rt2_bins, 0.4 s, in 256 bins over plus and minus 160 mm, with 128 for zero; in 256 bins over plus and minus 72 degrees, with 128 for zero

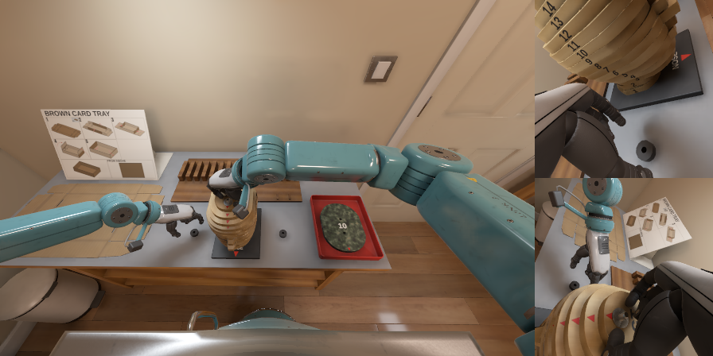R 395 103 218, 1 2 -100, 51 86 2, 21, tips 17 22 107, 17 71 107, 6 44 73. L 399 264 57, 0 0 -100, -58 82 0, 43, tips 15 -7 125, 15 -86 126, 6 -43 75. Base. Head 0 49. Camera 126 0 622, 66 0 -75, 0 -100 0

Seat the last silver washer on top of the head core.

0 129 128 140 128 128 128 201 128 129 128 128 128 128 128 128 128 128 128 128 128 128 128 141 128 128 128 128 128 128 128 128 128 128 128 128 128 128
